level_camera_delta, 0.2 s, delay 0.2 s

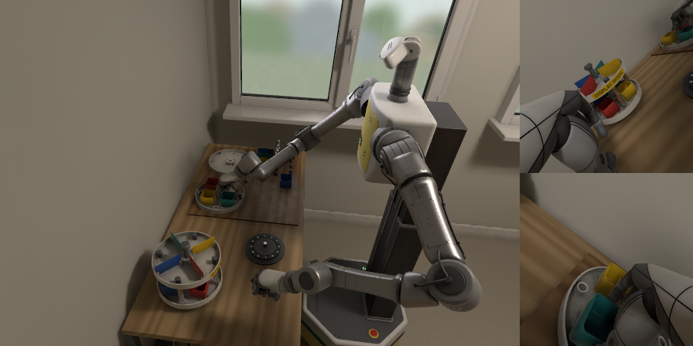R -131 1072 1255, 0 100 -1, -99 0 13, 38, tips 12 12 134, 16 85 135, 7 49 68, -11 47 60. L 35 978 669, -20 98 8, 90 21 -38, 12, tips 16 -31 122, 18 -72 124, 7 -47 80, -11 -43 71. Base. Camera 1129, 1 59 80, 100 -2 0

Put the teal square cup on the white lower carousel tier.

R500499500500500500498t500499500i500501500m500500501r500499500 L500500500500500500499t500501500i500500500m500499500r500500500 B500500500
